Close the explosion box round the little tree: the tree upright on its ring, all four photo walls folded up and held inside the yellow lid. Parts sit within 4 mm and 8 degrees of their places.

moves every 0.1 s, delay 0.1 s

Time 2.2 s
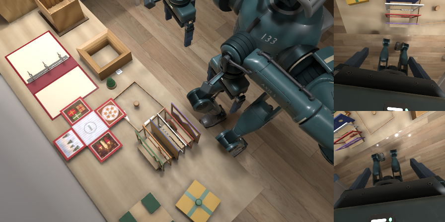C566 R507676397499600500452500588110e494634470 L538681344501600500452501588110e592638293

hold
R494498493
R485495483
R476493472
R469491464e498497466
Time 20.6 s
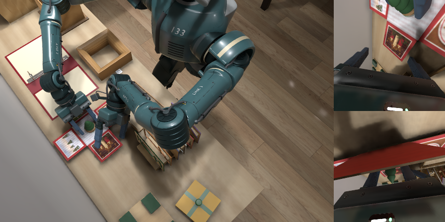C566 R429742339539582458573500568056e401680436 L448736324478570432555567551110e501660310

R501505500 L495501494
L496499496501501501500
L497495498503504503500
L498490499505507505500
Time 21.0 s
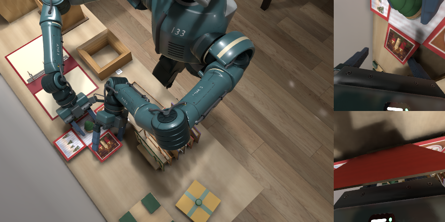C566 R429742339539582457573500568056e402680436 L446736323477570433555567551110e502661309

L497485501508510508500e526489486
L494482504510512509500
L490480508511514510500
L486481512512514511500
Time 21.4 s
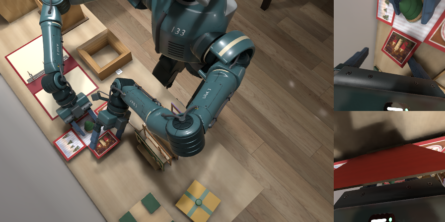C566 R429742339539581457574501568056e402680435 L444729324459574447555567551110e515656302

L483486515512514512500
L481492516511514511500
L482499515510513509500
L485502512508511508500
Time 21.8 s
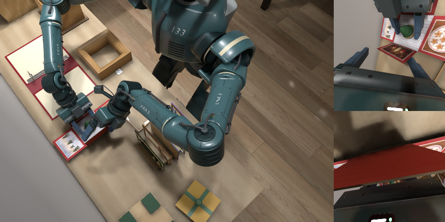C566 R429742339539581457574500568056e402680435 L437724330439573470555567551110e524660298

L490502507505506505500
L496501503
L502500497499498499500
L508500492496495496500
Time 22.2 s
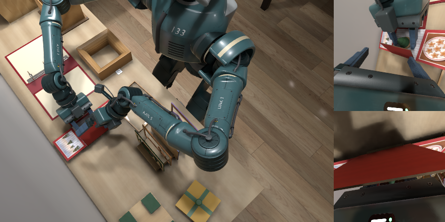C566 R429742339539581457574500568056e402680435 L434725333433571479554567551110e525662297

L512501488493491493500e493488505
L513502487492489492500e488486508
L514503487491489492500
R500503501 L516504488491490492500
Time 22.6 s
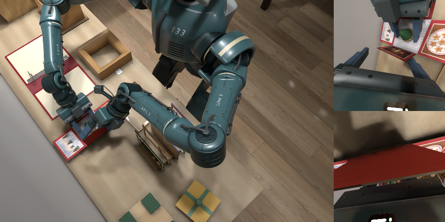C566 R429742339539581457574500568056e402680435 L438725329441574466554567551110e522658299

R497493504 L518500496493491493500
R494481508500498501500 L518494505496492496481
R490470509498495503500 L515491510504490502500
R489468508495490507500 L511491510511486508469
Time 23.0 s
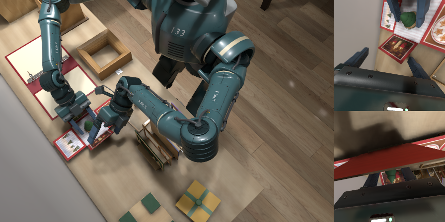C566 R427737341539582458572501569056e401677439 L446724328454574451553567552106e518655301

R490469502491483512500 L506493509516481512500
R491471497488476516514 L500495511518479513474e501505498
R490475492486473518500 L492500513518477513500
R488481488486473518527 L485504514517476513482
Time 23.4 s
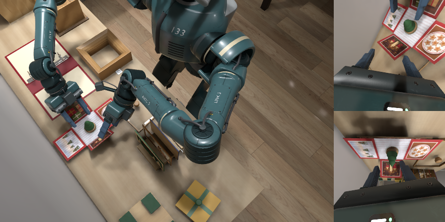C566 R422725341535583456549524584061e400673440 L448721332454577456524558578070e518657301

R484491483486473518500 L481508515517476512500
R481500478485473518522 L478509514518476512500
R478507475484473518500 L477509514517475512500
R476512476483474518518 L477509514517475512500
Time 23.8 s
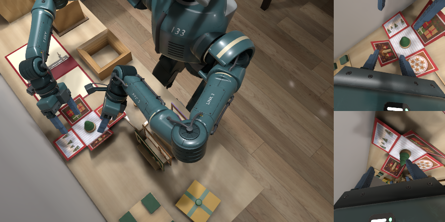C566 R416722333532581452505549587096e402677434 L440724338455580460484538591056e509665303

R475514481482474518500 L479509515516475512500e480517509
R476515487482475517500 L482510513516475511500e482515510
R480513492483479515500 L488512511514475510500
R485510496486484513500 L494514507511478509500
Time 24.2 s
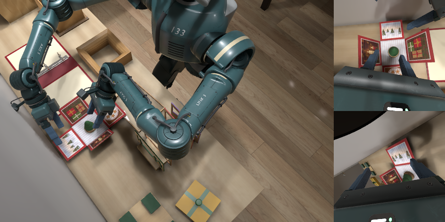C566 R407727326532577445467564569110e403684431 L432728343456581462451515586056e503670306

R491505498492491508500 L495517500507485506500
L494518495503493503500
L495513495501498501500
R500500500500500500500
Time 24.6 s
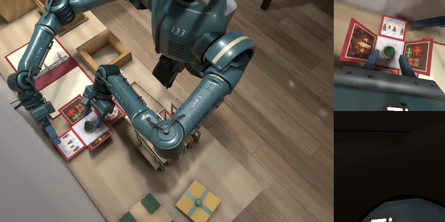C566 R403729325532573440449567554110e403688431 L429735344458582461432500573056e500678308

hold
hold
R501507499 L495506496500501500500
R502514497 L491512493
